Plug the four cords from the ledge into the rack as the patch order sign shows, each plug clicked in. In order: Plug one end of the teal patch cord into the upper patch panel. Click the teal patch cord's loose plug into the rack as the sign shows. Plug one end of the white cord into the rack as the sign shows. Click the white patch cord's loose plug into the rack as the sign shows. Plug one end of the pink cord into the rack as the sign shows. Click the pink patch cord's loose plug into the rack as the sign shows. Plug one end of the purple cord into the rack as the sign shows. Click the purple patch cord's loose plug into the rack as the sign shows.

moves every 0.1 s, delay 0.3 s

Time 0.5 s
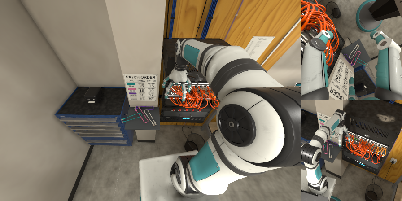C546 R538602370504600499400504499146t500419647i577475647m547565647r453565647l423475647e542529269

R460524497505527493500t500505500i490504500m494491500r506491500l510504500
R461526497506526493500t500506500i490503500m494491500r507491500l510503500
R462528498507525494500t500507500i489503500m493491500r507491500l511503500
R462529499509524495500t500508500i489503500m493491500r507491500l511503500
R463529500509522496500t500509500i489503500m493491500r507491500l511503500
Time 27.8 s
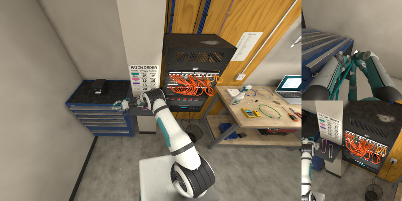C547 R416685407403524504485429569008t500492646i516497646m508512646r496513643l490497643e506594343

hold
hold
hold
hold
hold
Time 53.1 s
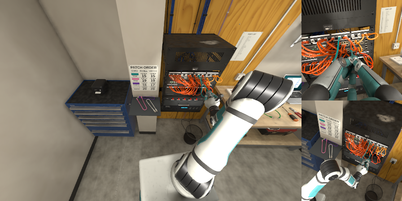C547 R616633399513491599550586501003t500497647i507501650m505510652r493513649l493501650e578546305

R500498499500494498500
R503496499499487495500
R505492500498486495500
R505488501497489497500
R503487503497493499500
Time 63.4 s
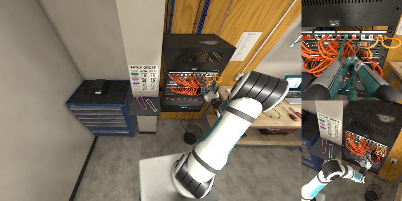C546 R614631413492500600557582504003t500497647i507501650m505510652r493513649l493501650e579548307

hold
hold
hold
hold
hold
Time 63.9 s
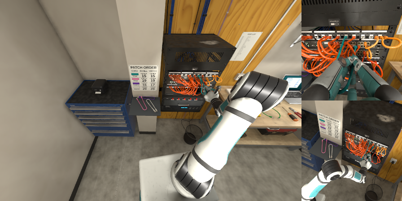C546 R614631414492500600557582504003t500497647i507501650m506510652r493513649l493501650e579548308

hold
R499499503
hold
R499499504
R499499504500501500500
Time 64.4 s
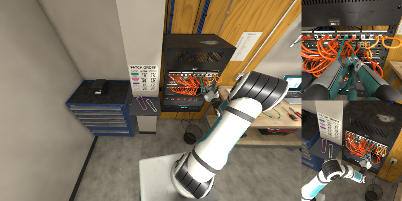C546 R614631414492500600557582504003t500497647i507501650m505510652r493513649l493501650e579548308

hold
hold
hold
hold
hold
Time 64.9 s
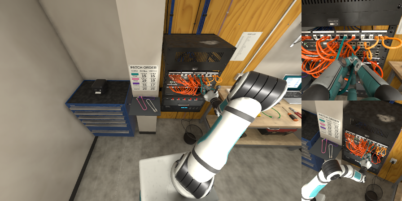C546 R614631415493500600557582504003t500497647i507501650m505510652r493513649l493501650e579548308

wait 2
R499499503501502499500
R499499504501503499500
R499500504501503500500
R499499504
R499499504500501500500
R499499504
hold
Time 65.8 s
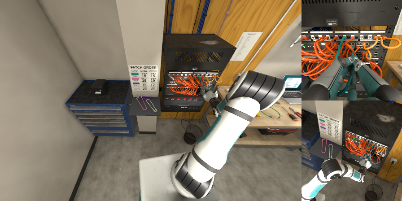C546 R614631415497499600557582502003t500497647i507501650m505510652r493513649l493501650e578548309

hold
R500499504
hold
R499499503
hold
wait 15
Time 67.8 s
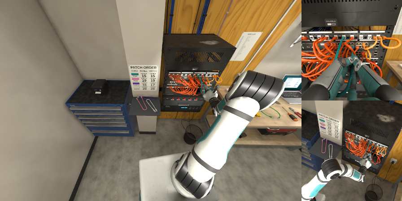C546 R615631416498499600557582502003t500497646i507501650m505510652r493513649l493501650e578548309

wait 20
Ri448514450
hold
hold
hold
Rt500531473i450513453m468454451l550511454
R499499502t500526478i454512459m471457456r524463461l546510459
R499499501t500506492i476505481m484475479r511481482l524503481
R500499500t500482501i504496494m502500492r496502495l495495494
R500499498t500477501i517492498m512514497r490509498l482491498
R500499496t500479502i526490498m516519496r490512499l474489498
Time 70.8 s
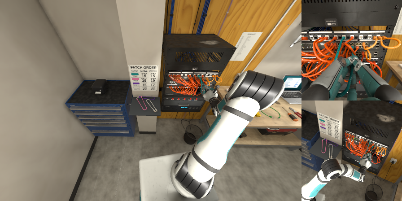C546 R614631416498499600557582502003t500497646i507501650m505510652r493513649l493501650e578548309

R500498495500500500500i524491497m514517496l479492496
Ri518492497m505507498r497504501l484494496
R498501498499500502500i510495497m499500500l490497497
R497501497499499509500i505497500m497497502r501499501l492498500
R497500496500499517500i501499501r501499500l494499501
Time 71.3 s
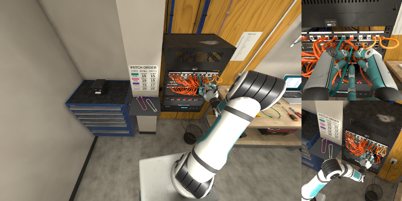C546 R615631415498499600557582502039t500474646i527492646m518523646r484522646l474491646e577548308

R498500494500499526500i497500503l496500503
R498500493499498533500i495501503l498501503
R498500493499498535500i494502503l499501503
R499499493499499534500i493503502l501501503
R500498490499500525500i494503501l502501502
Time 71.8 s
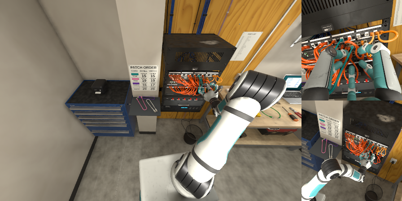C547 R615631414499499600535594501040t500473646i536488644m516523646r483523647l468489644e577548307

R502498486500500515500i495503500l503501501
R503498481500500507500i497502500l504501500
R504499477i499501500l503501500
R505498475l503501500
R507498474501499500500
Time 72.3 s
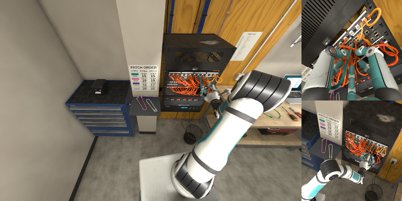C546 R615631410498500600485599500039t500473646i527491647m516522646r484522647l469490647e578547305

R509498470l501500499
R510498468500500500500
R508497473
R505498480
R502499489
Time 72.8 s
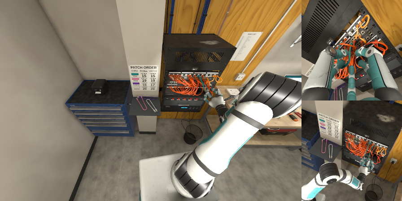C546 R619630396498499600483598500039t500473646i526491647m516522646r484522647l473491647e580544299

hold
hold
hold
hold
hold
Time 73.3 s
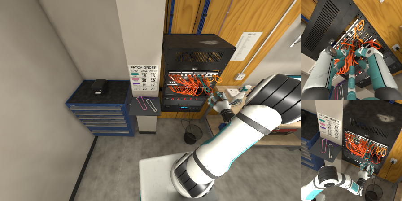C546 R622630388498499600483598500039t500473646i526491647m516522646r484522647l473491646e580543294

R500500500
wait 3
R493503494499495495500t500503500i497501500m498497500r502497500l503501500
R486507489497489489500t500504499i494502497m497495498r503495498l505502498
R478511484496483482500t500514493i480507489m488484490r512484490l519506490
R471514482496478477500t500501500i499500500m500499500r501499500l501500500
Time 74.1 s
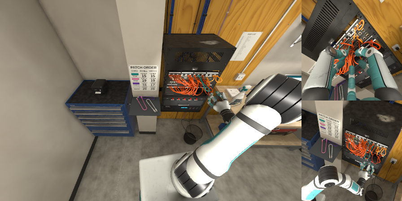C546 R622630388498499600483598500039t500473646i526491647m516522646r484522647l473491646e580543295

R468516483497474474500t500504499i494502498m496495498r504495498l506502498
R468517486498473473500t500509496i487504493m492489493r508489493l512504494
R469517488500473473500t500496502i507498503m504505503r496505503l495498503
R468516490501473474500
R468516493503472475500
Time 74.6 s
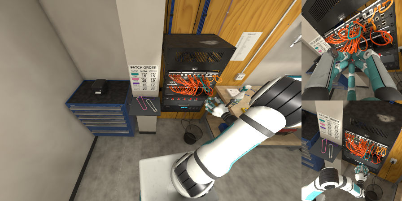C546 R608637380467512594519598494022t500480644i517495644m511515644r489515644l482494643e583544293

R468516495505471475500
R468516496506471476500m501502501
R468516497507472477500
R469516499508471478500
R469515501509470479500
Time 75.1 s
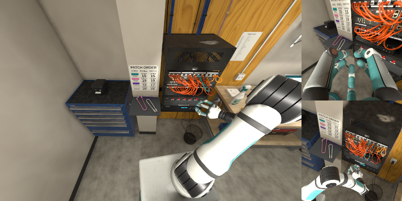C546 R590647375435533569561577520031t500476646i523493646m514519646r486519646l478492646e582544296

R469515502510470480500
R469515503511470481500
R469515505512470482500
R469515507512470483500
R469514508512469484500
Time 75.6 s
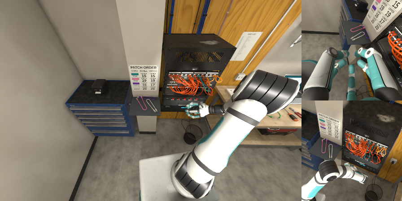C546 R573657374424555536562543566033t500476646i523493646m514520647r486519647l477492646e576545303

R469514509513468484500
R470514510513468485500
R470514511513469487500
R470515513513468488500
R470515514513467488500
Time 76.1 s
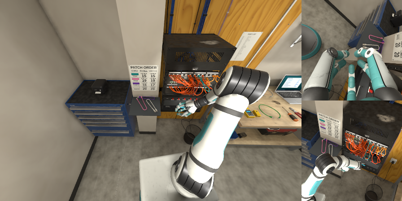C546 R557666377432573508520509598033t500476646i523493646m514520647r486519647l477492646e566545311

R470514515512467488500
R470514516512467489500
R470514518512467490500
R471514519512467490500
R471515519512466490500
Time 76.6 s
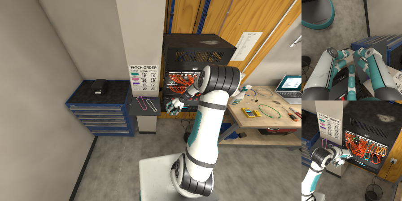C547 R541675385453588491459488590033t500476646i523493646m514520647r486519647l477492646e554548320

R471515520511466491500
R471514522511466491500
R471514523511466491500
R471515525510466492500
R473514526509467492500
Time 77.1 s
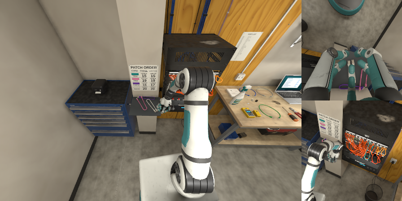C547 R526684396478597488411485543033t500476646i523493646m514520647r486519647l477492646e541554328

R480511522508474493500
R487507516506482496500
R494502508503491498500
hold
hold
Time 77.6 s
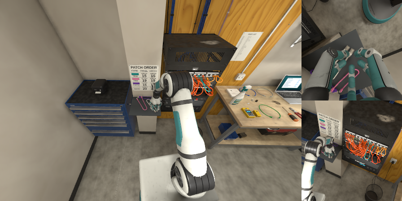C547 R512692409498600498402498482033t500476646i523493646m514520647r486519647l477492646e529563334

hold
hold
hold
R503499499
hold
hold
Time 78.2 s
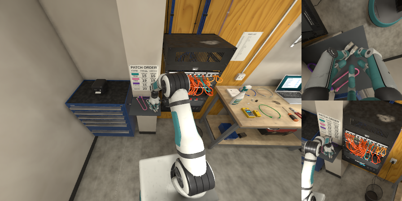C547 R510693412500600500403500475033t500476646i523493646m514520647r486519647l477492646e527564335

hold
Rt500506500i509497499m501502500r495507500
hold
Ri510497500
Ri510497501
hold
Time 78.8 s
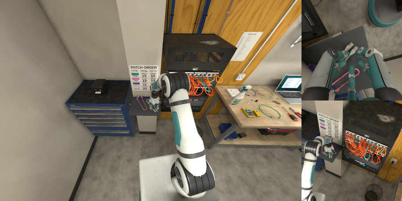C547 R510693412500600500403500475034t500478647i527491646m515521647r484522647l477492646e527564335

hold
hold
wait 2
R501508498
R501516497
R500518497
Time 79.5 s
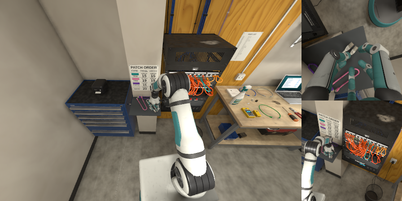C547 R510693412500600500403500475036t500482646i538488647m515522647r481526647l477492646e527564335

R500516497
R502510499
R504504500
R507501502
R508500503
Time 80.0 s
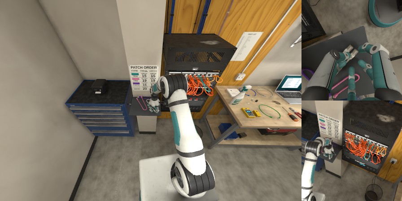C547 R510700411500600500403500475036t500482646i538488647m515522647r481526647l477492646e527568338

Rt500499501
R499499498
R497501497
R498503497
R500503498t500501499
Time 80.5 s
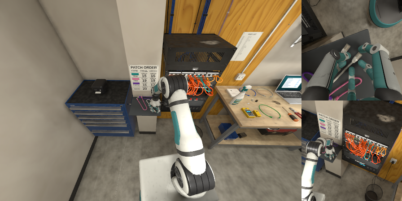C547 R512702412500600500403500475036t500482647i538488647m515522647r481526647l477492646e528569339

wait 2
Ri501499500
Rt500504500m499498500
Ri502499500
hold
Rt500504500i502499501
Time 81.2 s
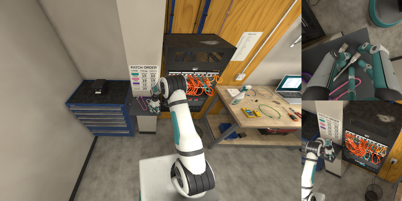C547 R511703412500600500403500475035t500482646i538488646m515522647r481526647l477492646e527570339

Ri501500501r501501501
Rt500504500
R501500499t500502500i500501500m500499500
Ri499501500r500501500
hold
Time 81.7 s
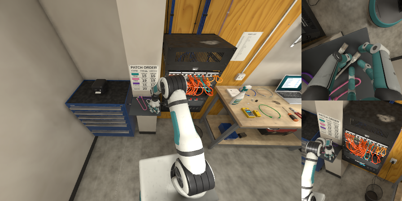C547 R511703412500600500403500475030t500488646i539487647m514520647r481526647l477492646e527570339

Ri498501500
Rr499501499
Ri498500500
Ri501500500r500499500
Ri501500500m498498500
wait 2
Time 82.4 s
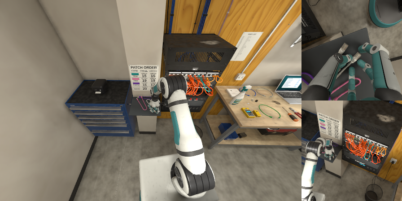C547 R511703412500600500403500475029t500490646i538488647m514519647r481527646l477492646e527570339

Rm498499500
Rm498499500r500501500
Rm498499500r500501501
Rm498498500
Rm499498500
Rm499497499
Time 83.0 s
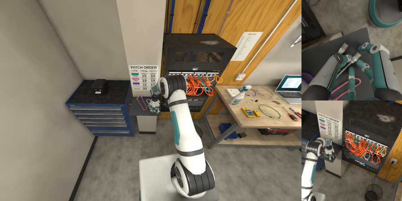C547 R511703412500600500403500475026t500490646i539487646m511517646r481526646l477492646e527570339

Rm499496498
Rm499496499r499502501
Rr498503500
Rt500502500
Rm498498500r498502500
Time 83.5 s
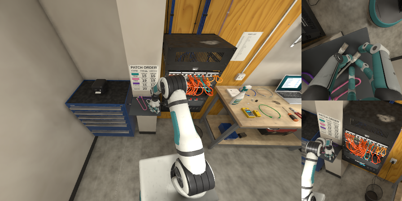C547 R511703412500600500403500475024t500489647i539488647m511514646r481526647l477492646e527570339

Rt500503500m496496497
Rr501499500
Rt500501499r501498500
hold
Rt500498499r501499500
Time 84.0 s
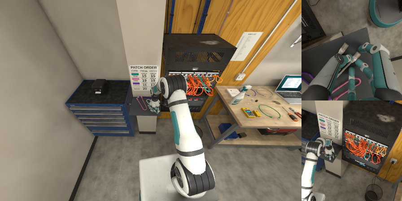C547 R511703412500600500403500475025t500490647i539488647m510514647r479528647l477492646e527570339

hold
hold
Rr501500500
Rt500502500m498497499
hold
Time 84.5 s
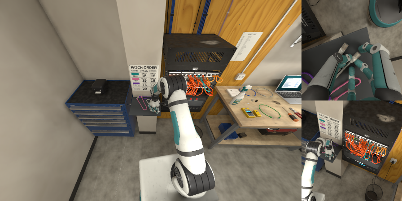C547 R511703412500600500403500475024t500488647i539488647m509513645r480526647l477492646e527570339

hold
Rt500503499
Rt500504499
R501499498
R501496497500501500500t500504499
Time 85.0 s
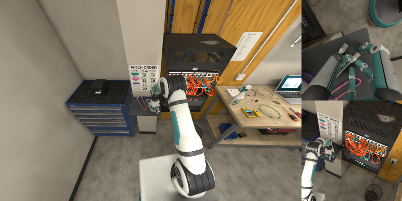C547 R511703412500600500403500475024t500489647i539488647m509513646r481526647l477492646e527570339

R501494491500502500500t500504498
R502492483500503500500
R503493475500506501500t500503497
R503495470500508501500t500501498
R503497472500508500500t500500498
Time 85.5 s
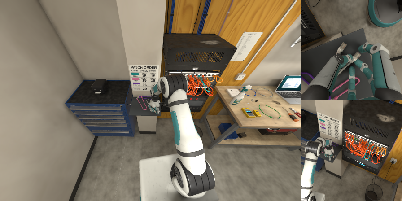C547 R511701409500600500403500477023t500490647i539488647m509514646r481526647l477492646e527568338

R502497479500507500500
R502498487
Rt500504499
hold
hold
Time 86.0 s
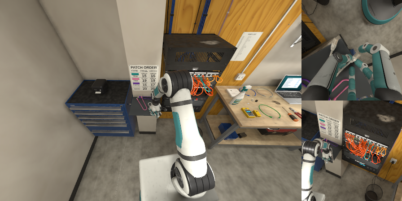C547 R512699396500600500401500489024t500489646i539488647m509513646r481526647l477492646e527560332

R501499498500501500500t500504499
R499499493500504500500t500504499
R497500488500507500500
R494501481500512500500
R493503475500515500500
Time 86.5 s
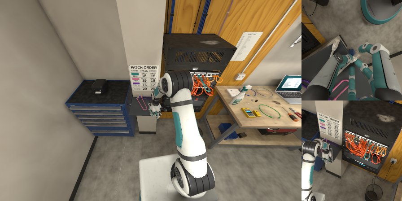C547 R512699395500600500400500491023t500490647i539488647m509513646r481526647l477492646e527559331

R493507474500515500500
R494513476500513500500
R495519483500510500500
R497524489500506500500
R500527493500503500500
